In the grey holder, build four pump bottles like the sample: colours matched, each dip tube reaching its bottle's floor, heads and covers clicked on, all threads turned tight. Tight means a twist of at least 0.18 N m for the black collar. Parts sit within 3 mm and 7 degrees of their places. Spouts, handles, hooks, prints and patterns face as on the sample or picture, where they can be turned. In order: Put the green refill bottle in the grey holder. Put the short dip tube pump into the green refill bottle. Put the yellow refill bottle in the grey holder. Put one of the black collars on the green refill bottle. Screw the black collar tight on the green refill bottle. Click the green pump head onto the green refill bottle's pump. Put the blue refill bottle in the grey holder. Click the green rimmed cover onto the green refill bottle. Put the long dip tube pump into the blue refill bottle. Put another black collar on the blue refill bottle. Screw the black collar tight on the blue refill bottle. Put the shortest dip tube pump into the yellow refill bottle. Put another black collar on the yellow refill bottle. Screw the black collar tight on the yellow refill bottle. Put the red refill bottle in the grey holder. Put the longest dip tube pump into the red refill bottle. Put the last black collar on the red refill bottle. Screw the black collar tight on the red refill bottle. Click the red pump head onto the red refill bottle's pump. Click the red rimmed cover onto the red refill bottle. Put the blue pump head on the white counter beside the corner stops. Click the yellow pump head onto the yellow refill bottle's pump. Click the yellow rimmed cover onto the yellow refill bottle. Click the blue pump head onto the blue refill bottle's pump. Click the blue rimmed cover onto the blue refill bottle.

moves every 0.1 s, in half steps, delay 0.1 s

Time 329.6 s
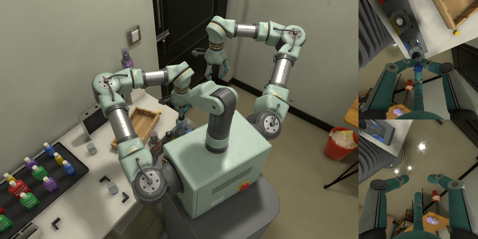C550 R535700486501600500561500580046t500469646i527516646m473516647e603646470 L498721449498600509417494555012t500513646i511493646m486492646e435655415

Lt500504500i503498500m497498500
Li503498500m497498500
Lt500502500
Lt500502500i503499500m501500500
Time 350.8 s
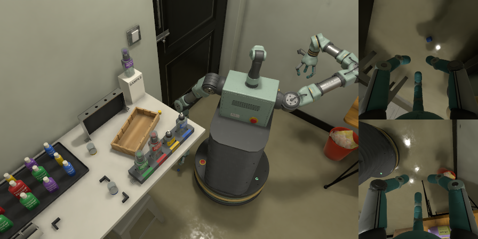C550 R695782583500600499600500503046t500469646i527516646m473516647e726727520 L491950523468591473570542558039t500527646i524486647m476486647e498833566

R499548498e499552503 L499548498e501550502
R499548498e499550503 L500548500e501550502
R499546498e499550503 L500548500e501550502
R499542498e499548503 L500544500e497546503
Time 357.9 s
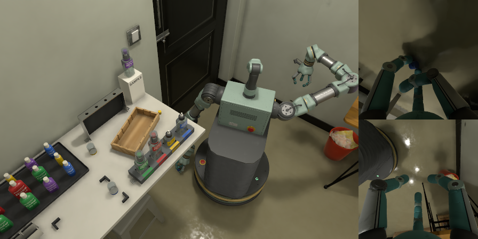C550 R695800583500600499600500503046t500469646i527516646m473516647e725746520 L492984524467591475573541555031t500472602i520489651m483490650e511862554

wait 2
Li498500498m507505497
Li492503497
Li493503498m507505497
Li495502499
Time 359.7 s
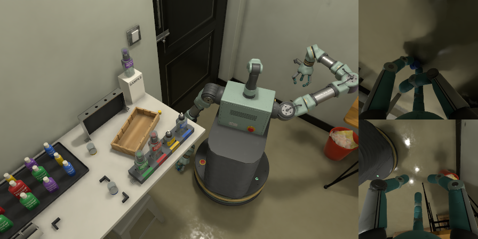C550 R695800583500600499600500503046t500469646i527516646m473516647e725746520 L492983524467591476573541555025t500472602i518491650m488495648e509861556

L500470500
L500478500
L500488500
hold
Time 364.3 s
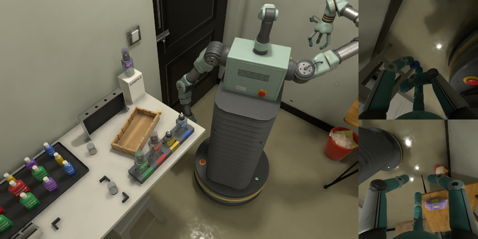C550 R695726583500600499600500503046t500469646i527516646m473516647e725674520 L492904524467591475573541555025t500472602i518491650m488495648e503786562

R499448498e499450503 L499448498e501450502
R499446498e499450503 L499448498e501450502
R499448498e499450503 L500450500e503450501
R499446498e499450503 L500448500e501450502
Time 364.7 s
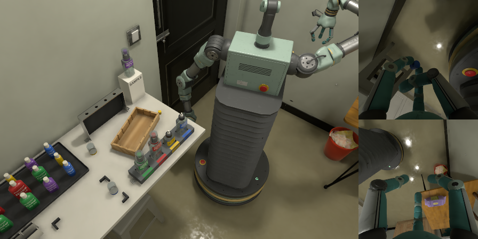C550 R695717583500600499600500503046t500469646i527516646m473516647e725665520 L492895524467591475573541555025t500472602i518491650m488495648e503777562

R499448498e499450503 L500448500e500450500
R498448496e499450503 L499448498e500450500
R498450496e499450503 L500450500e502450499
R498452496e502452504 L499454498e507454497
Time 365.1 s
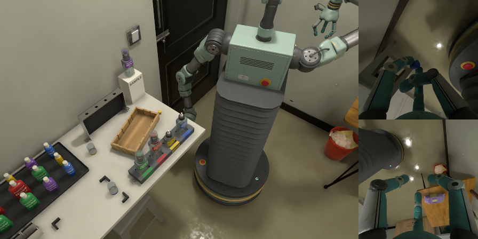C550 R695708583500600499600500503046t500469646i527516646m473516647e725656520 L492886524467591476573541555025t500472602i518491650m488495648e503768562

R499458498e502456504 L499460498e512456493
R499466498e502464504 L499468498e510464494
R499476498e500474504 L500476500e507474495
R499484498 L500484500e502486499
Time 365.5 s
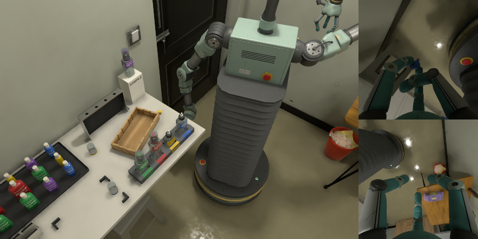C550 R695702583500600499600500503046t500469646i527516646m473516647e725648520 L492880524467591475573541555025t500472602i518491650m488495648e504760561

hold
hold
hold
L509494522
L521490550502498499500
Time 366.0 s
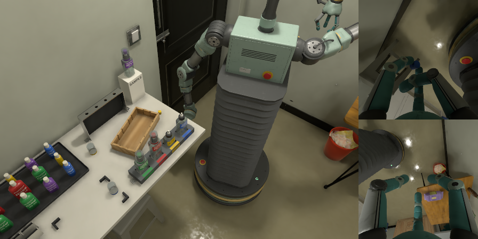C550 R695701583500600499600500503046t500469646i527516646m473516647e725646520 L492878524467591475573541555025t500472602i518491650m488495648e504758560

L535486585504496498500
L545482605504496498500
L557480617505494496500e520472579
L562478619505494496500e524472579
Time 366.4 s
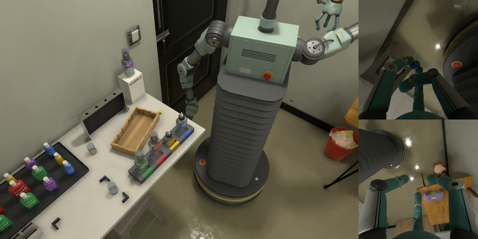C550 R695700583500600499600500503046t500469646i527516646m473516647e725646520 L497877536468592476572539557025t500472602i518491650m488495648e505756568

L566476618505494496500e527470575
L572474615506494498500e531472569
L576470611506494498500
L581468607506494498500e524472553
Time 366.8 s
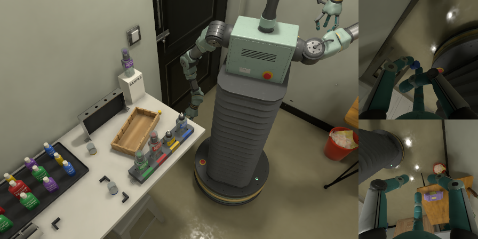C550 R695700583500600499600500503046t500469646i527516646m473516647e725646520 L509873557471593478571536561025t500472602i518491650m488495648e510751582

L584464604507492495500
L588462598507492495500
L593456594507492495500
L598454585507492495500
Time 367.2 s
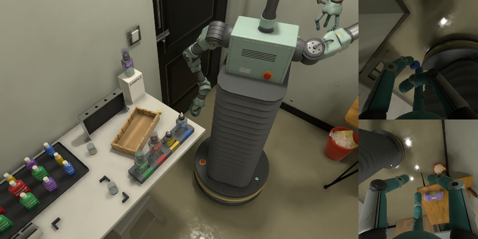C550 R695700583500600499600500503046t500469646i527516646m473516647e725646520 L521868574474594480569533564025t500472602i518491650m488495648e514746591

L600448580507492495500
L602442573507492497500
L603436566507492497500
L606430558507492495500
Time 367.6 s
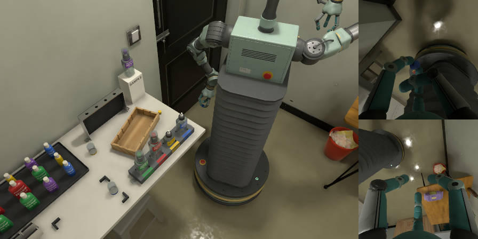C550 R695700583500600499600500503046t500469646i527516646m473516647e725646520 L541859591478596483566528569025t500472602i518491650m488495648e521741599

L604426552507492495500
L603420546507490495500
L600414539507490495500e546450544
L597406531507490495500
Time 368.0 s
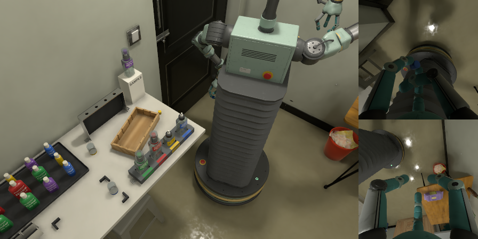C550 R695700583500600499600500503046t500469646i527516646m473516647e725646520 L560847601481597486563523574025t500472602i518491650m488495648e528734607

L592400525505492496500
L588394520504492494500
L582390516504492494500
L579384513506492493500
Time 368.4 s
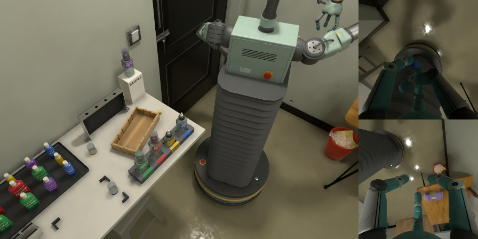C550 R695700583500600499600500503046t500469646i527516646m473516647e725646520 L577830606485598489560518578025t500472602i518491650m488495648e534724614

L571380510505492496500
L564376508505492496500
L556372505505492496500
L551370503505492496500
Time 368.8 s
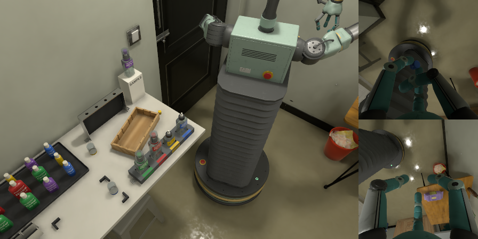C550 R695700583500600499600500503046t500469646i527516646m473516647e725646520 L589812608488599491557514581025t500472602i518491650m488495648e539712620

L544368501505492496500
L538366502505492496500
L531364502502494495500
L527362502502494495500
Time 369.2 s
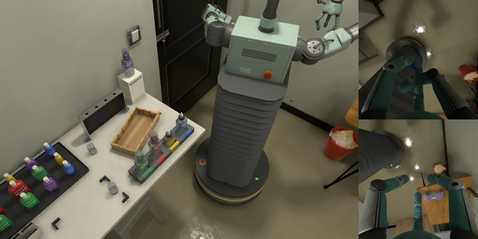C550 R695700583500600499600500503046t500469646i527516646m473516647e725646520 L598789609491599494553510584025t500472602i517491650m488495648e541699624

L520362502503494497500
L514360503503494497500
L508360503503494497500
L503358503503494497500
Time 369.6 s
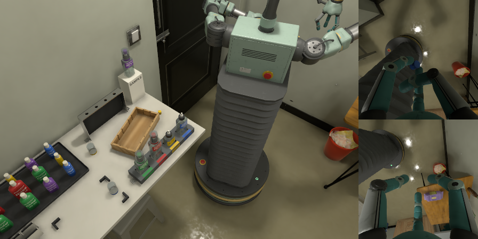C550 R695700583500600499600500503046t500469646i527516646m473516647e725646520 L604762610494600496550506587025t500472602i517491650m488495648e541683626

L500360504503494497500
L498358505503494497500
L494360507503494497500
L490360506503494497500
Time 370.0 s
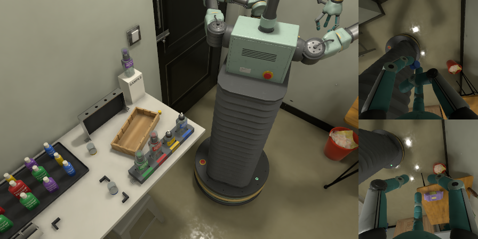C550 R695700583500600499600500503046t500469646i527516646m473516647e725646520 L604738611497600498546503589025t500472602i517491650m488495648e538668626

L486366508503496497500
L483374507501496497500
L483394507501496497500
L485416506
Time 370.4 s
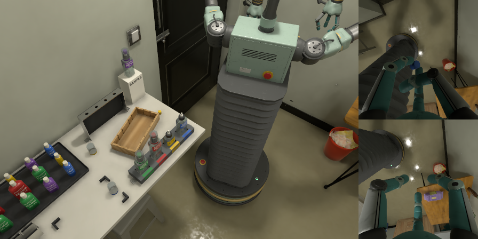C550 R695700583500600499600500503046t500469646i527516646m473516647e725646520 L603717612499600500544501590025t500472602i517491650m488495648e533653622

L491448504
hold
hold
hold
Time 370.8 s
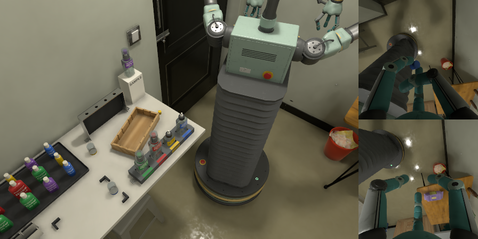C550 R695700583500600499600500503046t500469646i527516646m473516647e725646520 L601703614500600500543500590025t500472602i517491650m488495648e531646620

hold
hold
hold
L497498497
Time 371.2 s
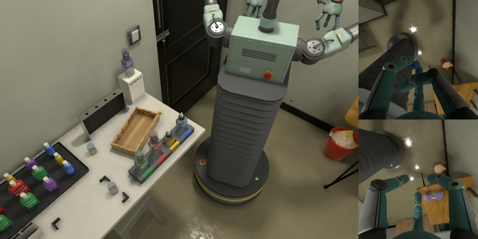C550 R695700583500600499600500503046t500469646i527516646m473516647e725646520 L601703614500600500543501590025t500472602i517491650m488495648e531646620

L496498495
hold
hold
hold
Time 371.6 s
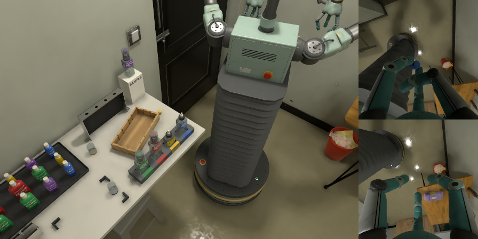C550 R695700583500600499600500503046t500469646i527516646m473516647e725646520 L601703613500600500543500590025t500472602i517491650m488495648e531646620

hold
B499500502
B497500507
B493500516
B489499525
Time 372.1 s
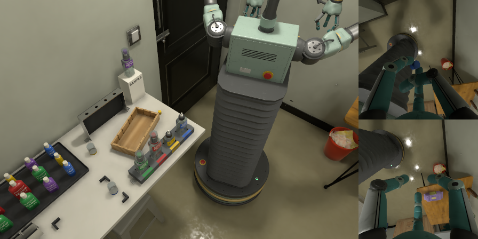C550 R695700583500600499600500504046t500469646i527516646m473516647e725646520 L600703613499600500542501591025t500472602i517491650m488495648e530646619

L494496496 B485499534
B482499543
R496496495 B479499551
B476498558
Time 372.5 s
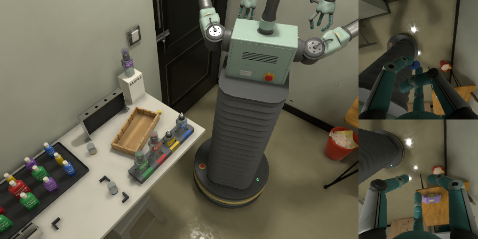C550 R686700587500600499599500513046t500469646i527516646m473516647e722646527 L589703608499600500534501594025t500472602i517491650m488495648e519646608

B473498564
B470497570
B468497575
B466496580
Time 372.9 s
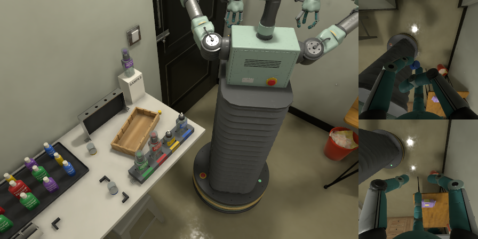C550 R668700593501600499595500530046t500469646i527516646m473516647e714646540 L569703597500600499517501599025t500472602i517491650m488495648e500646584

B464497584
B463496587
B462496589
B462496590
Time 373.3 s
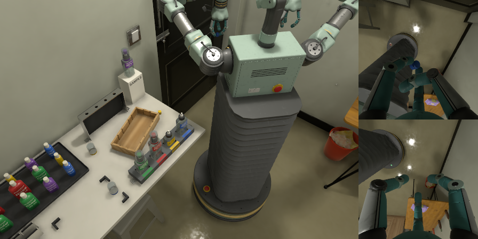C550 R643700594501600499586500551046t500469646i527516646m473516647e700646554 L545703576500600500494500600025t500472602i517491650m488495648e481646548

B462496589
B463496588
B464496586
B465497584
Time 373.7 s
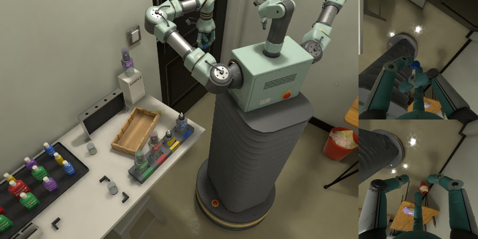C550 R616700590501600500571500571046t500469646i527516646m473516647e682646565 L526703548500600500469500595025t500472602i517491650m488495648e471646505

B466497580
B468497576
B470497570
B472497564
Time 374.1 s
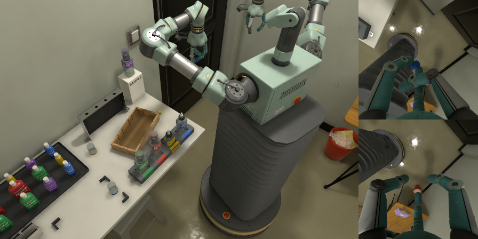C550 R596700582501600500555500583046t500469646i527516646m473516647e663646571 L517703523500600500451500587025t500472602i517491650m488495648e472646465

B475498558
B479498551
B483499542
B486499534
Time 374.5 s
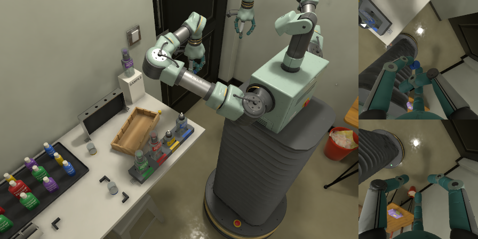C550 R579700571501600500538500593046t500469646i527516646m473516647e649646573 L513703497500600500435500576025t500472602i517491650m488495648e478646436

B489500525
B493500517
hold
B500504502
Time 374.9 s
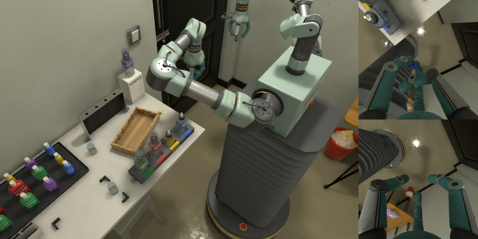C550 R573700565501600500531500595046t500469646i527516646m473516647e642646573 L512703487500600500429500570025t500472602i517491650m488495648e483646423

B501512499
B501522500
B502532500
B503541500
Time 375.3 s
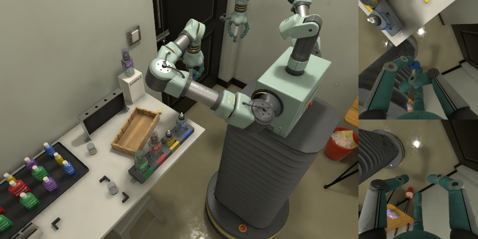C550 R570701564501600499530500595046t500469646i527516646m473516647e639646570 L510703485500600499429501570025t500472602i517491650m488495648e480646420

B504550500
B505557500
B505563500
B505567500
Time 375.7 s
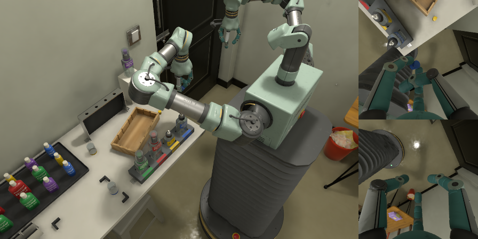C550 R558700550501600500530500595046t500469646i527516646m473516647e625646556 L498703472500600500429500570025t500472602i517491650m488495648e466646405

B505570501
B506571501
B506572500
B506571500
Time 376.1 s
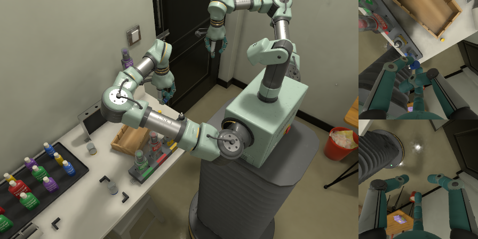C550 R537700528501600500530500595046t500469646i527516646m473516647e606646536 L477703450500600499429500570025t500472602i517491650m488495648e447646386

B505569500
B505565500
B504559500
B504552500
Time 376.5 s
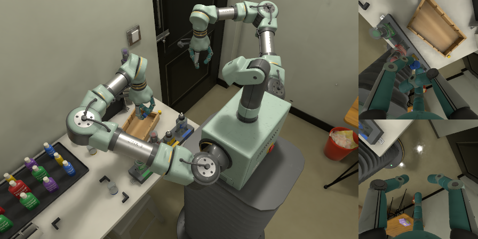C550 R517700508501600500530499595046t500469646i527516646m473516647e587646516 L457703429500600500429501570025t500472602i517491650m488495648e428646366

B504545501
B503537500
B502527500
B501517500
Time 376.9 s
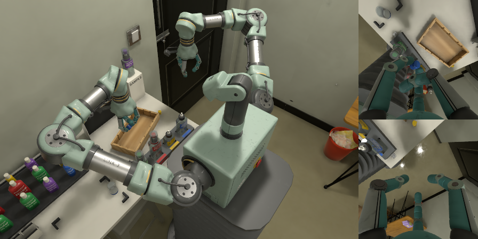C550 R504700494501600500530499595046t500469646i527516646m473516647e574646502 L443703415500600500429500570025t500472602i517491650m488495648e415646352

hold
hold
hold
hold
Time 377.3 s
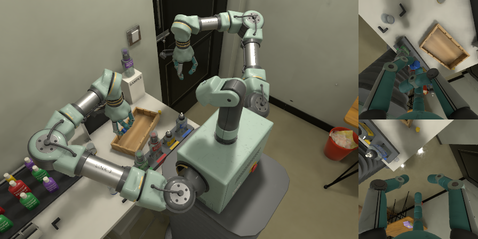C550 R501700491501600500530499595046t500469646i527516646m473516647e571646499 L441703412500600500429500570025t500472602i517491650m488495648e412646349

hold
hold
L485498491504504500500
L476502488509512501500
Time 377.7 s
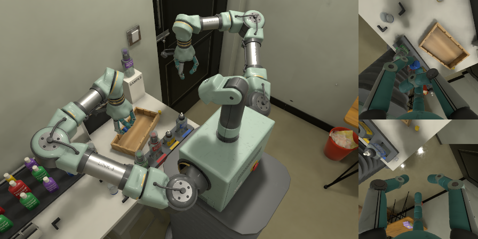C550 R501700492501600500530500595046t500469646i527516646m473516647e571646499 L441703413500600499429500570025t500472602i517491650m488495648e412646349

L460524486518522501500
L447550483525532503500
L439574482533540506500
L437584478536548509500
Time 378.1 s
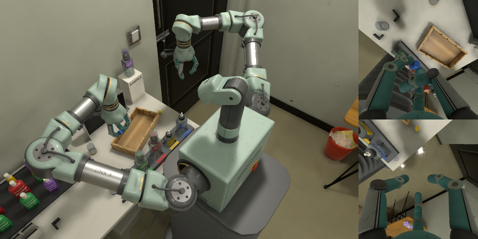C550 R501700491501600500530500595046t500469646i527516646m473516647e571646499 L435707411500600508437494577025t500472602i517491650m488495648e409650341

L440590480542552513500
L444592480544556517500
L447594481546554522500
L449594482545554525500
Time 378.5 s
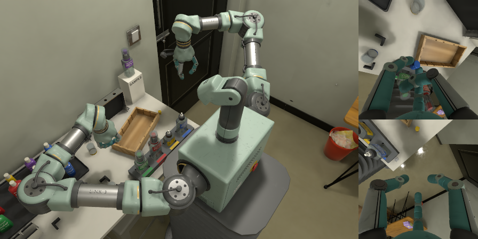C550 R501700491501600500530500595046t500469646i527516646m473516647e571646499 L425721409500596528460474588025t500472602i517491650m488495648e405666323

L452596483544548527500
L455596486539544527500
L462592487535536527500
L469584489529530523500
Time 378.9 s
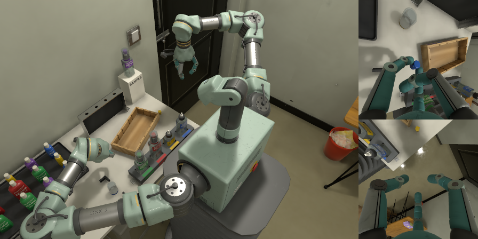C550 R501700491501600500530500595046t500469646i527516646m473516647e571646499 L415740407499583555498445583025t500472602i517491650m488495648e407682305

L482566492520520518500e512536476
L490548496513512510500
L497524499
hold
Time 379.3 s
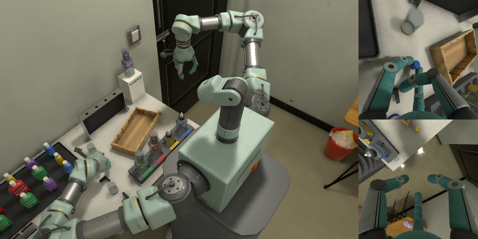C550 R501700491501600500530500595046t500469646i527516646m473516647e571646499 L410753406499575566516435574025t500472602i517491650m488495648e410690299

L502498499501500502500
hold
hold
hold
